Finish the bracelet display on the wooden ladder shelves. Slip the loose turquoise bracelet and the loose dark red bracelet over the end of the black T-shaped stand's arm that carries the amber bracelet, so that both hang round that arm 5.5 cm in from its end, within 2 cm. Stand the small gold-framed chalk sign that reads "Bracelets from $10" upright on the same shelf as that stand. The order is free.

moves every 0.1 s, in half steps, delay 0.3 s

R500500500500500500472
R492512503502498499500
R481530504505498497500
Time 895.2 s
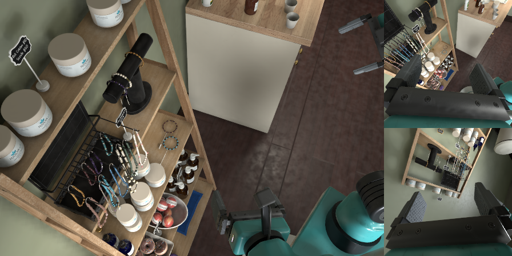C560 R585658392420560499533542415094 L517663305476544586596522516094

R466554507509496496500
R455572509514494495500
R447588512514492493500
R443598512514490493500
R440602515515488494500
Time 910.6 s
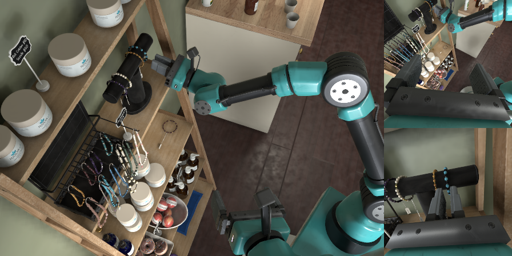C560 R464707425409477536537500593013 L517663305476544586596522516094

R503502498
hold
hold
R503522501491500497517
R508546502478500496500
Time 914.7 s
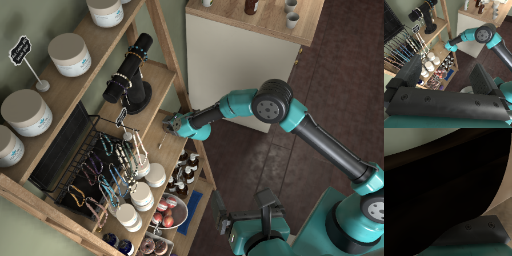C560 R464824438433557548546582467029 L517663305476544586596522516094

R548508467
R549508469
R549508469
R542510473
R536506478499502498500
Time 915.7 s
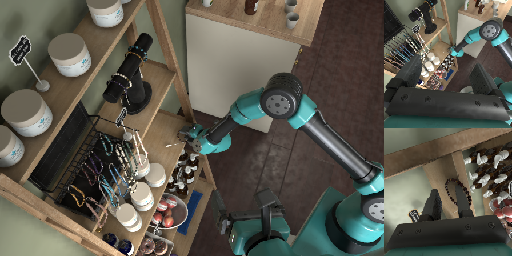C560 R483824426433555549545583468030 L517663305476544586596522516094

R528498481524500525500
R524502481521500527500
R520510486516498527500
R515522490514496527500
R509532496511496524500
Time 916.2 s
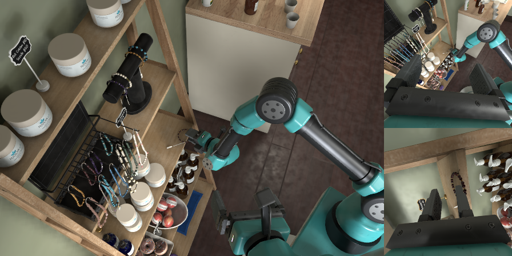C560 R489821421426531559529595486030 L517663305476544586596522516094

R503536498510496522500
R499530503506496520500
R490520510504498512500
R478508518502498506500
R484502511
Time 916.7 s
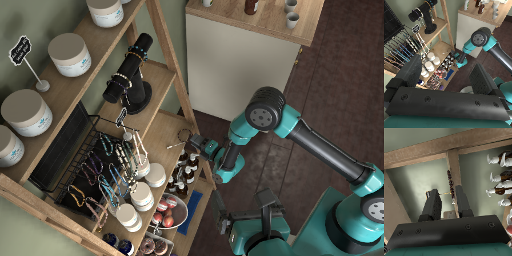C560 R492827419420506559506600498030 L517663305476544586596522516094

R495500503
hold
hold
R497496499500500500476
R496492498
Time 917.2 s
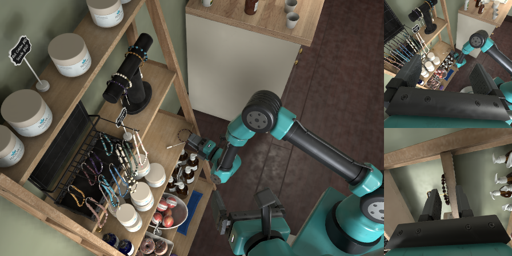C560 R489829421418500558500600500030 L517663305476544586596522516094

hold
R500498500
hold
hold
hold
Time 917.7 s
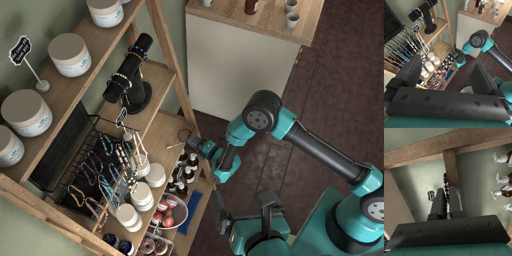C560 R489828421419500558500600500006 L517663305476544586596522516094

hold
R513480494502500499500
R525458490503500498500
R526438492509500496500
R522428497516500491500
R514416500524498489500
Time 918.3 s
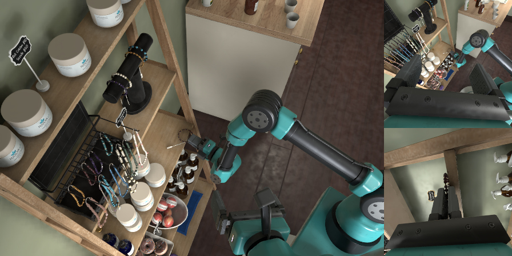C560 R490827421418500558500600500006 L517663305476544586596522516094

R506412505529498485500
R500410507532498483500
R500410507535498483500
R500410507533500485500
R503412508533500485500
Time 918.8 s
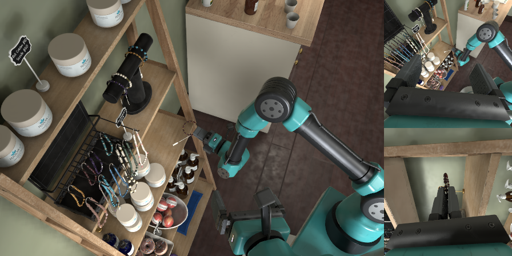C560 R495806420418497557509598518006 L517663305476544586596522516094

R502410506534500486500
R500412507534500486500
R500412507533500485500
R501414509531500486500
R502414506533500487500
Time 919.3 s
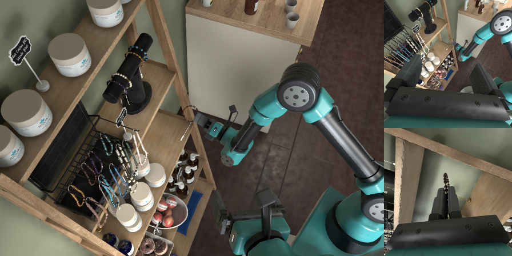C560 R495782422417492555523585548006 L517663305476544586596522516094

R502412506535502488500
R502412506535502488500
R500412507533502487500
R501414509534504489500
R503414508534504489500
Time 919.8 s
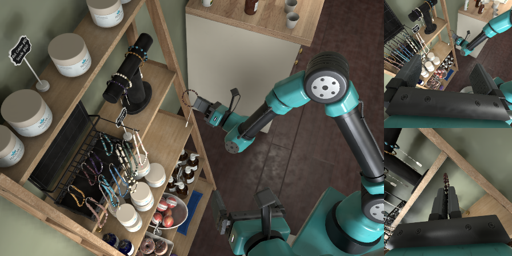C560 R495758424415486552533562572006 L517663305476544586596522516094

R503414508534504489500
R502414506535504488500
R500416507534504489500
R496416508532506490500
R477426516529506492500
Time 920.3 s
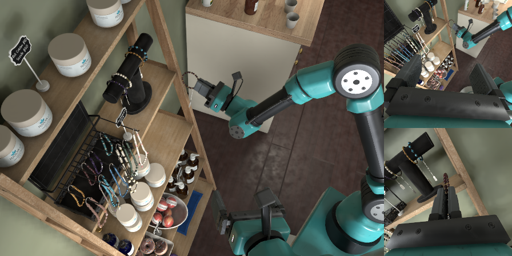C560 R496734426415479548541531586006 L517663305476544586596522516094

R455440526523504494500
R438462533512502496500
R432478535504500499500
R433488536
R439490535500500500500
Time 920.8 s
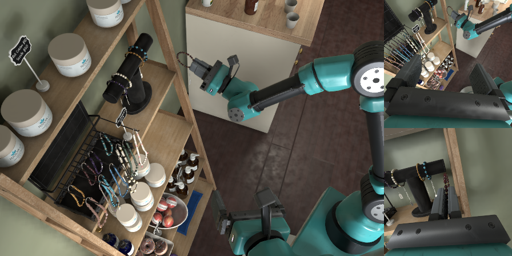C560 R490713430415473545547502588006 L517663305476544586596522516094

R449490528
R457488525
R461488522
R466490518
R482494510
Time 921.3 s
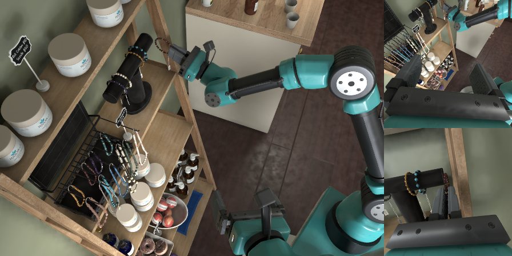C560 R473708439415472545547500588006 L517663305476544586596522516094

hold
R500500500
hold
hold
R498498501
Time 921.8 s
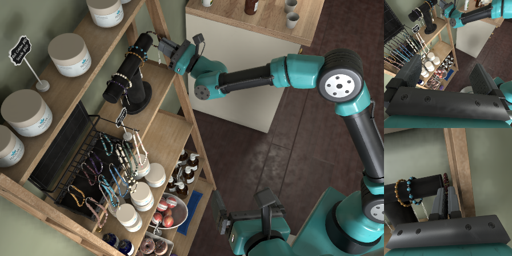C560 R466706443415472545547500588006 L517663305476544586596522516094

R492496503
R485496503500498500500
R482496502
R483496500
R486498490
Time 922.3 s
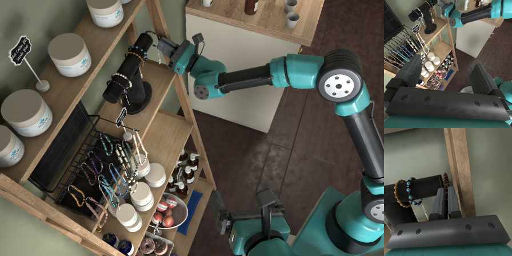C560 R465706443415472545547500588006 L517663305476544586596522516094

R491500484
R492498481500498500500
R490500478500496500500
R490502471500492500500
R490500471500488500500
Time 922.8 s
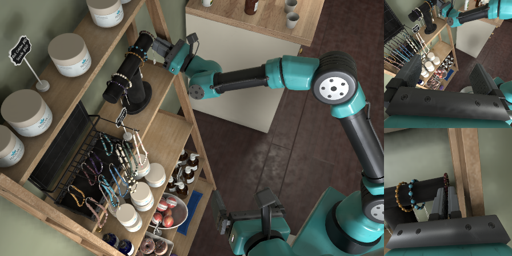C560 R462705442415472544546500589006 L517663305476544586596522516094

R490500471502488499500
R490502475500490500500
R494502485500492500500
R498504497
hold
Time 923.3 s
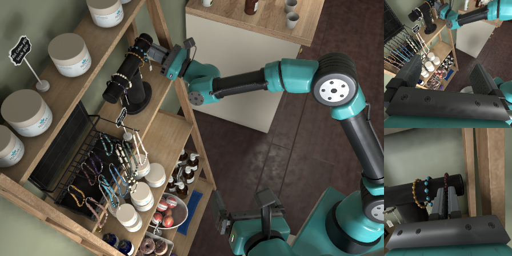C560 R459705435412472538539500592006 L517663305476544586596522516094

hold
R500504500499500498507 L506506523503504498460
L511514548507508495460
L515522575509510492460
R504502499 L518528590514510488460
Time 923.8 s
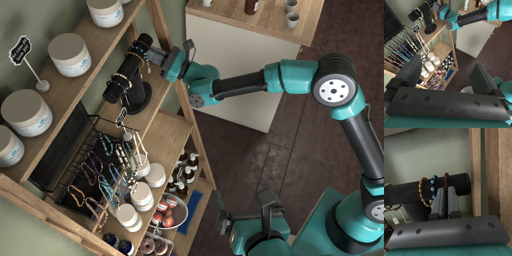C560 R458705433410472534536500593006 L517663305476544586596522516094

R520508494 L517540605514510485461
R540510484 L510548610516506484500
R562514484500502500500 L503556610514502485500
R580518486 L496560607515498487500
R592514500497504499500 L488566603514492488500
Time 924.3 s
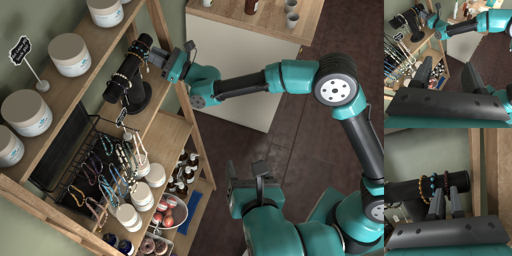C560 R460706432410473535536500593013 L521670326487537592599512509053

R597508514496508498500 L479570597513488487500
R597502525496508498500 L471574593511486488500
R596498534496508498500 L464578588509482492500
R598498532496510498500 L459584584507476493500
R600500528495510496500 L452586579507474493500
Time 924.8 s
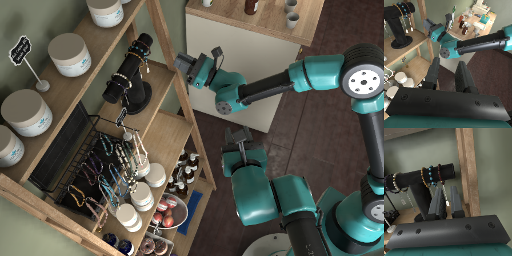C560 R482710431411474538539501592013 L519687355487526596599497514032

R600502526495510496500 L449590574505474494500
R598504522496510498500 L447590568504474495500
R591504515496510498500 L444592563502472496500
R582504509496510498500 L443592559502470496500
R565504506 L439596556501470497500
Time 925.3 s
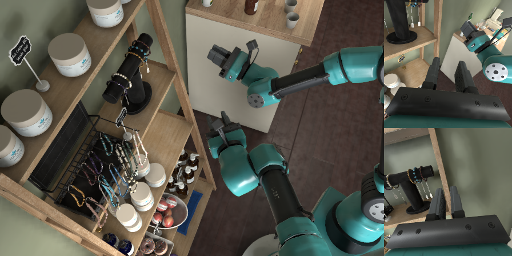C560 R509710439414478547547504588013 L507710378470521593594489533032

R545504505499504498500 L439594552500470500500
R522502504 L438598548501470502500
R506500501 L439598542501470502500
L438600540499470503500
L437602536501468504500
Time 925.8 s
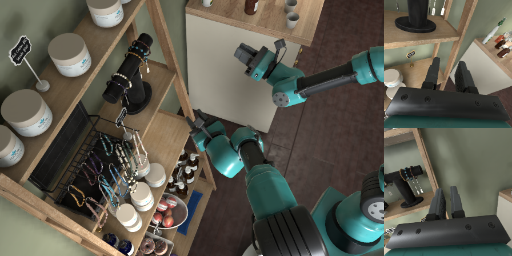C560 R529711441418481553553505584013 L491736394446521581581486557032

L438602530499470506500
R500500500 L440604529499470506500
L440604526497470507500
L443606522496472508500
L444606517496472508500
